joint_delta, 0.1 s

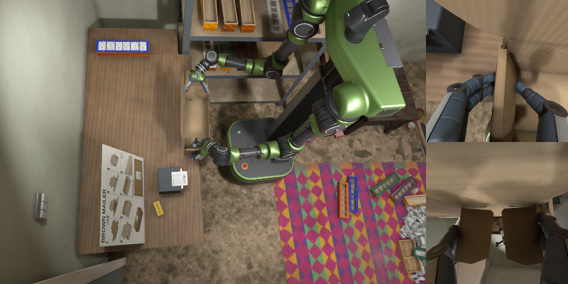R joints 19 -3 90 72 -58 166, 527 -155 843, 14 89 -44, -99 12 -8, 126, tips 0 -74 146, 12 73 147, -12 74 146. L joints 4 0 102 46 -81 69, 578 159 838, 53 -5 -85, -10 -100 0, 34, tips 0 39 145, 12 -12 146, -12 -11 147. Torso joints 628. Base. Camera 731 596 2367, -17 -30 -94, -98 13 13

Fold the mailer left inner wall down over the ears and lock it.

R500500500501500499490t500503501i500499500m500495502 L500500500499500499497t500499501i500504500m500501500 B500500500
